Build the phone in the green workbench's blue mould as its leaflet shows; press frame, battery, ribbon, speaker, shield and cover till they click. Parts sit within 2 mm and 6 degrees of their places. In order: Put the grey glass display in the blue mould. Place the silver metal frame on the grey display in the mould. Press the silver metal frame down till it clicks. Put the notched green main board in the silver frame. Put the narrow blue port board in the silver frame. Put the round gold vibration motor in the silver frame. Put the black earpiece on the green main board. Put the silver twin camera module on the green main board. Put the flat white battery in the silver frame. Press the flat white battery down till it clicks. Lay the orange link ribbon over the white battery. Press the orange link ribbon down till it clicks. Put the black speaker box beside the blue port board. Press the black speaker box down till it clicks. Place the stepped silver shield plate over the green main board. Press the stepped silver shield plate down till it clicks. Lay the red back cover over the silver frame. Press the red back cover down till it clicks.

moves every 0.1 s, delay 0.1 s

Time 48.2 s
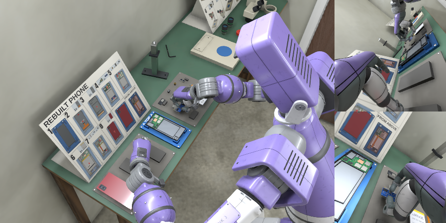C552 R520779473498600502421497562006t518532607i518560608m506545564r490542558e602765486 L480772418474584547482544412055t515501625i515406626m506456574r490460566e520731310

R497501455500496499500
R497502459500497499500
R498503468499497500500
R499504477
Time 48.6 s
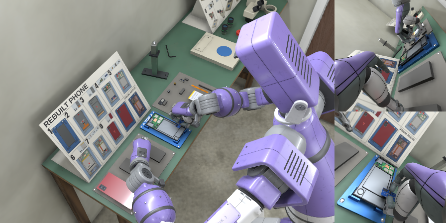C552 R519779453498600502418497557006t518532607i518560608m506545564r490542558e594767477 L480772418474584547482544412055t515501625i515406626m506456574r490460566e520731310

R499504486500499500500
R499503494
R500501499
hold
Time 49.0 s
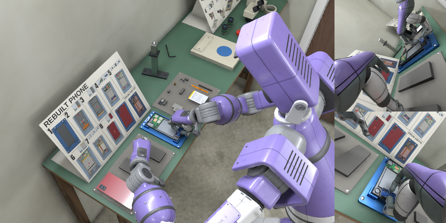C552 R518781446498600502417497556006t518532607i518560608m506545564r490542558e592768473 L480772418474584547482544412055t515501625i515406626m506456574r490460566e520731310

hold
R501502501500501500500
R501504501500502500500
hold
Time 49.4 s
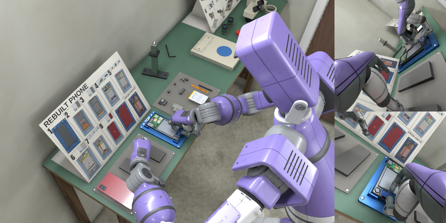C552 R519781446498600502418497557006t518532607i518560608m506545564r490542558e593769473 L480772418474584547482544412055t515501625i515406626m506456574r490460566e520731310

R500501500
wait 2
Rt500501499i500497498
Rt501500500i500499500
Rt500499500i500501500
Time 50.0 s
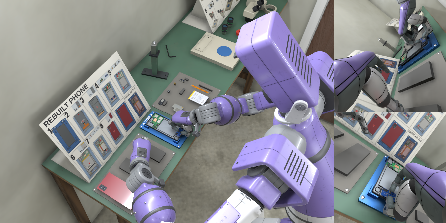C552 R519782446498600502418497557006t518532607i518560608m506545564r490542558e593769473 L480772418474584547482544412055t515501625i515406626m506456574r490460566e520731310

Rt500498500i500502500
Rt500497500i500503500
Rt499497500i499505500m500499504r500499503
Rm500499507r500499505
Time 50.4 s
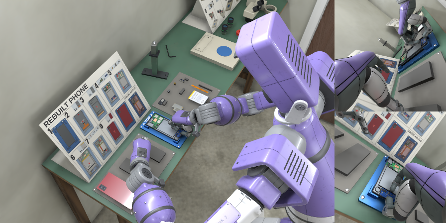C552 R519782446498600502418497557010t518529607i518563608m506544565r490542558e593769473 L480772418474584547482544412055t515501625i515406626m506456574r490460566e520731310

Rt500499500m500499507r500499506
Rm500500506r500499505
hold
R500499500
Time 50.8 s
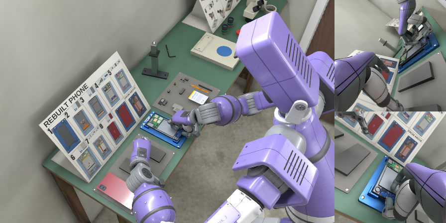C552 R519782446498600502418497557012t518528607i517566608m506543573r490540565e593769473 L480772418474584547482544412055t515501625i515406626m506456574r490460566e520731310

R500496500m500500501r500500501
R500493500
R500491500
R500493500
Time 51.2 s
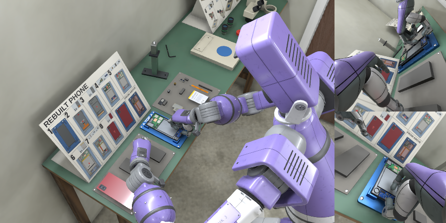C552 R519780446498600502418497557012t518528607i517566608m506543574r490540566e592769473 L480772418474584547482544412055t515501625i515406626m506456574r490460566e520731310

hold
hold
hold
R500497514500503500500t500502499i501498499
R499494530500505500500t500507498i501493497m500500499r500500498e504494516
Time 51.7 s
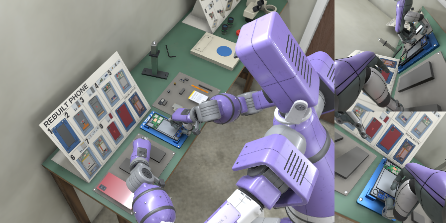C552 R519778447498600502418497558012t518528607i517566608m506543574r490540566e592768473 L480772418474584547482544412055t515501625i515406626m506456574r490460566e520731310

R499494542500507500500t500502499i500497499m499500500r500500499e508492521
R499496550500509500500t501507497i501494497m500500498r500500498e511492521
R499497553500509500500t500498501i500500501m500500501r500500501e512492521
R499498554500509500500i500502501
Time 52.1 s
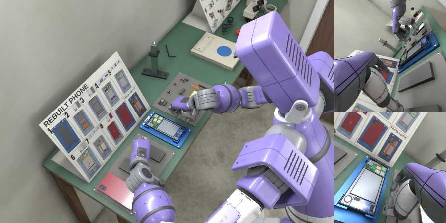C552 R518776466498600502426498567003t518534604i518560606m506543573r490540564e596764483 L480772418474584547482544412055t515501625i515406626m506456574r490460566e520731310

R498498554500509500500
R498498553500509500500r500500501
R499499553501509501500
R499499552501508501500
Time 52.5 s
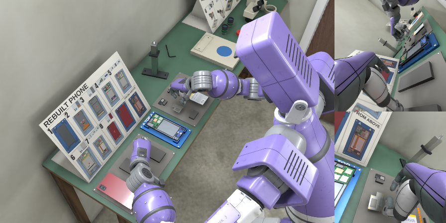C552 R518776486499600501434498575008t518530606i518563607m506543574r490540566e599762488 L480772418474584547482544412055t515501625i515406626m506456574r490460566e520731310

R499499551500508500500e505488515
R499500549500508500500
R499502541501508500500
R499504532501506500500
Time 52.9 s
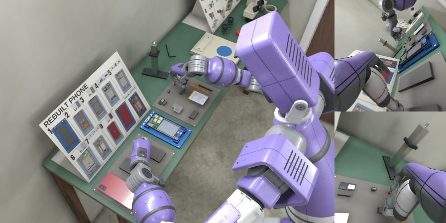C552 R517775511499600502445498583008t518530606i518563607m506543574r490540566e601756495 L480772418474584547482544412055t515501625i515406626m506456574r490460566e520731310

R499503517
hold
hold
hold
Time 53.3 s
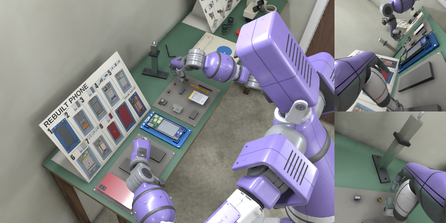C552 R517776518499600502448498585008t518530606i518563607m506543574r490540566e601756495 L480772418474584547482544412055t515501625i515406626m506456574r490460566e520731310

R497509497500501501500
R495518495
R496521496
R498518498
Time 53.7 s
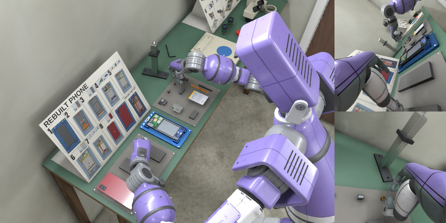C552 R516781516498600502449497586008t518530606i518563607m506543574r490540566e601758493 L480772418475584547482544412055t515501625i515406626m506456574r490460566e520731310

R500511499
hold
hold
hold
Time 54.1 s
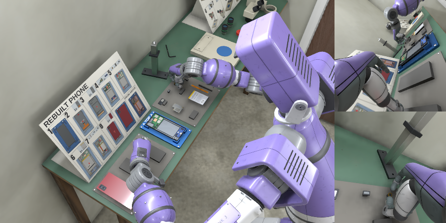C552 R515785516498600502449497586008t518530606i518563607m506543574r490540566e602759493 L480772418474584547482544412055t515501625i515406626m506456574r490460566e520731310

Rt500505500i500496500
hold
Ri500495500
Rt500502500i501495500
Ri501495500
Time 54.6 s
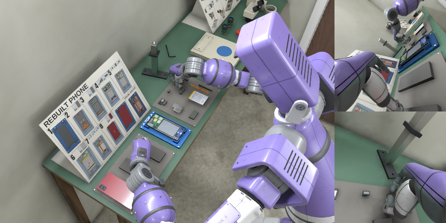C552 R515785516498600502449497586000t518535606i518558608m506543574r490540566e602759493 L480772418474584547482544412055t515501625i515406626m506456574r490460566e520731310

Rt500501500i501495500
Rt500502500i500495500
Rt500500499i500499499r500500499
Rt500501498i500499498m500500497r500500497
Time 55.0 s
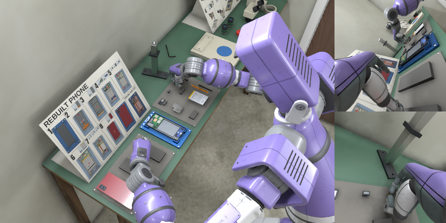C552 R515785516498600502449497586000t517535607i519555609m506543574r490540566e602759493 L480772418474584547482544412055t515501625i515406626m506456574r490460566e520731310

Rt500503498i500497498
Rm500500497r500500497
Rm500500497r500501498
Rr500501498
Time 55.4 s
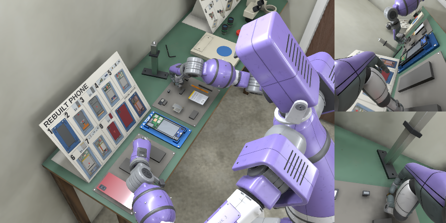C552 R515785516498600502449497586000t517535606i519555608m506543571r490540563e602759493 L480772418474584547482544412055t515501625i515406626m506456574r490460566e520731310

Rm500500498
Rr500500499
R500499500
R500497500
R500493499
R500489496
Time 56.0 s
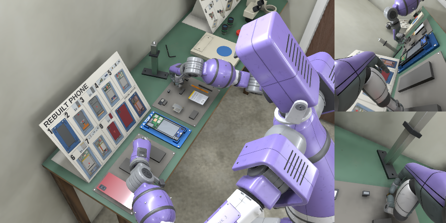C552 R515784516498600502449497586000t517535606i519555608m507543569r490541561e602759493 L480772418474584547482544412055t515501625i515406626m506456574r490460566e520731310

R499489488500499500500
R499491476500496500500
R499494465500493500500e498503496
R499496457500492499500e497505494
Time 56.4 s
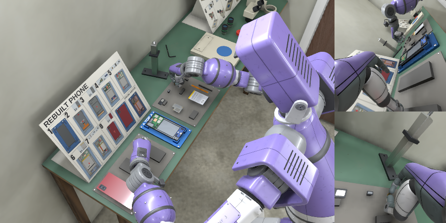C552 R515780510498600502446497584000t517535606i519555608m507543569r490541561e601759492 L480772418474584547482544412055t515501625i515406626m506456574r490460566e520731310

R499497451500491499500e495507490
R499499449500490500500
R499500450500490500500
R499500449499489500500
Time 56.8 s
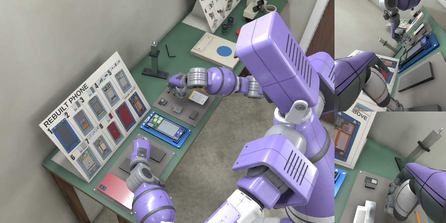C552 R515779487498600503434497575000t517535606i519555608m507543569r490541561e598763486 L480772418474584547482544412055t515501625i515406626m506456574r490460566e520731310

R499499449499489500500
R500501449500490499500
R499501449500490499500e488504484
R499501449499489500500e488504484
